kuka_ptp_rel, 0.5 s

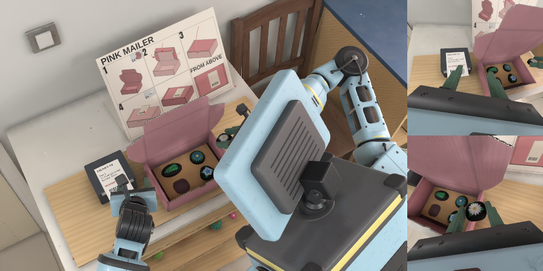R joints 139 38 -95 134 -122 78 86, 492 -85 117, 66 19 -73, 27 -96 -1, 45. L joints 111 71 -57 129 -100 59 25, 526 232 195, 66 -47 -59, -58 -81 0, 56. Torso joints 307. Base. Camera 6 519 1355, 37 -39 -85, -69 -72 3

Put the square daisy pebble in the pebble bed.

R: PTP_REL {A1 -0.37, A2 -29.30, A3 0.81, A4 -20.74, A5 6.29, A6 14.98, A7 20.03}
R: GRIP(39.1)
L: PTP_REL {A1 -0.05, A2 -0.02, A3 -0.03, A4 0.00, A5 -0.07, A6 -0.03, A7 0.02}
